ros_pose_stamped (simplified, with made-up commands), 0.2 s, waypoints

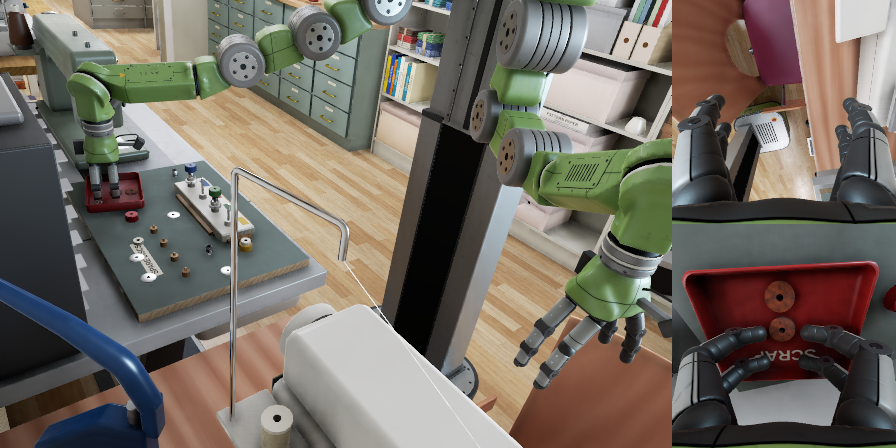R 639 -426 28, 0 0 -100, 29 96 0, 33, tips 18 -24 131, 18 24 130, -18 23 130, -18 -24 130. L 333 526 181, 0 0 -100, 96 -28 0, 126, tips 18 74 147, 18 -74 147, -18 -74 147, -18 74 147. Base. Camera 904 659 625, -58 -63 -52, -78 61 12
right_pose: {position: {x: 0.6393, y: -0.4255, z: 0.0275}, orientation: {x: 0.146, y: 0.989, z: 0.002, w: 0.001}}
right_gripper: {position: 0.0325}
right_thumb: {thumb_x: 0.0181, thumb_y: -0.0243, thumb_z: 0.1308}
right_index: {index_x: 0.0184, index_y: 0.0243, index_z: 0.1304}
right_middle: {middle_x: -0.0184, middle_y: 0.0235, middle_z: 0.1304}
right_ring: {ring_x: -0.0184, ring_y: -0.0236, ring_z: 0.1302}
left_pose: {position: {x: 0.3326, y: 0.5259, z: 0.1813}, orientation: {x: 0.799, y: 0.602, z: 0.000, w: 0.000}}
left_gripper: {position: 0.1261}
left_thumb: {thumb_x: 0.0184, thumb_y: 0.0740, thumb_z: 0.1466}
left_index: {index_x: 0.0184, index_y: -0.0741, index_z: 0.1465}
left_middle: {middle_x: -0.0184, middle_y: -0.0741, middle_z: 0.1465}
left_ring: {ring_x: -0.0184, ring_y: 0.0741, ring_z: 0.1465}
base: {forward: 0.0000, left: 0.0000, turn_left: 0.000}

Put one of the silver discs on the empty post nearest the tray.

right_pose: {position: {x: 0.6391, y: -0.4251, z: 0.0315}, orientation: {x: 0.146, y: 0.989, z: 0.002, w: 0.001}}
right_thumb: {thumb_x: 0.0181, thumb_y: -0.0244, thumb_z: 0.1301}
right_index: {index_x: 0.0184, index_y: 0.0244, index_z: 0.1303}
right_middle: {middle_x: -0.0184, middle_y: 0.0232, middle_z: 0.1305}
right_ring: {ring_x: -0.0184, ring_y: -0.0239, ring_z: 0.1304}
left_pose: {position: {x: 0.3326, y: 0.5260, z: 0.1812}, orientation: {x: 0.799, y: 0.602, z: 0.000, w: 0.000}}
base: {forward: 0.0002, left: 0.0000, turn_left: 0.000}
